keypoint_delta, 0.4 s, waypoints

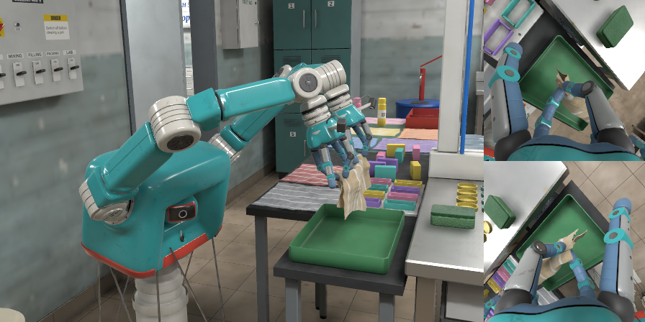R 209 310 1106, 37 91 -16, -84 41 37, 0, tips 0 -6 121, 83 0 119, 0 8 121, -75 0 122. L 295 309 1300, 38 91 -16, 83 -41 -38, 0, tips 0 5 122, 75 0 122, 0 -8 122, -75 0 122. Base. Camera 509, -1 24 97, 100 3 0

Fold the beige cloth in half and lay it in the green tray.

R531512487503497499511494495t500517488i502500499m500475481r500500500 L530512486505496498506497498t500481486i500500500m500527478r500500500 B500500500
